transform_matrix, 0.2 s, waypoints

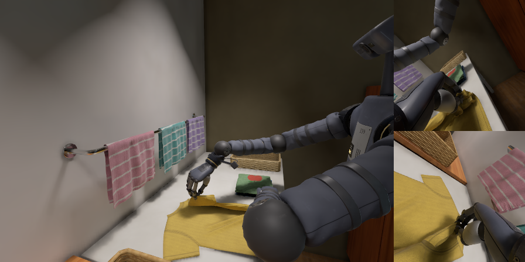R 642 9 78, 21 1 -98, 49 86 12, 0, tips 17 47 120, 22 60 125, 4 58 124, -12 54 122, -28 55 109. L 355 -71 42, 5 -45 -89, -9 89 -45, 0, tips 15 -47 121, 19 -59 126, 3 -53 124, -12 -50 121, -27 -52 109. Base. Camera 313 712 492, 41 -89 -18, -91 -41 -3
right matrix: -0.847 0.489 0.209 0.642 0.503 0.864 0.013 0.009 -0.175 0.116 -0.978 0.078; gripper: 0.000; thumb: 0.017 0.047 0.120; index: 0.022 0.060 0.125; middle: 0.004 0.058 0.124; ring: -0.012 0.054 0.122; little: -0.028 0.055 0.109
left matrix: -0.995 -0.092 0.047 0.355 -0.104 0.886 -0.452 -0.071 0.000 -0.454 -0.891 0.042; gripper: 0.000; thumb: 0.015 -0.047 0.121; index: 0.019 -0.059 0.126; middle: 0.003 -0.053 0.124; ring: -0.012 -0.050 0.121; little: -0.027 -0.052 0.109
base: 0.000 0.000 0.000

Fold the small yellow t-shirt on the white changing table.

right matrix: -0.845 0.489 0.214 0.641 0.503 0.864 0.013 0.046 -0.179 0.119 -0.977 0.051; thumb: 0.018 0.064 0.111; index: 0.020 0.044 0.119; middle: 0.004 0.051 0.121
left matrix: -0.995 -0.086 0.056 0.354 -0.103 0.843 -0.528 -0.063 -0.002 -0.531 -0.847 0.037; thumb: 0.019 -0.068 0.110; index: 0.019 -0.038 0.118; middle: 0.004 -0.048 0.122; ring: -0.012 -0.052 0.121
